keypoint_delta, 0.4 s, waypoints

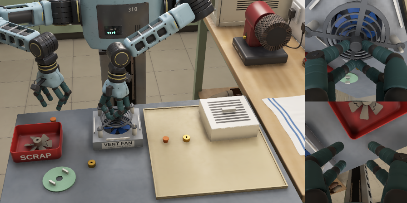R -331 840 1094, 1 100 0, -94 1 35, 38, tips 19 -27 131, 19 27 131, -19 27 131, -19 -26 131. L -130 881 1076, -11 98 -17, 88 2 -48, 14, tips 19 14 130, 19 -16 130, -19 -6 127, -19 5 127. Base. Camera 977, 0 61 79, 100 0 0

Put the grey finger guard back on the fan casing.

R545490450498500504507500501t500501500i500497499m500498499r500502500 L502485499503501498495501503t500502500i500499500m500499501r500502500 B500500500
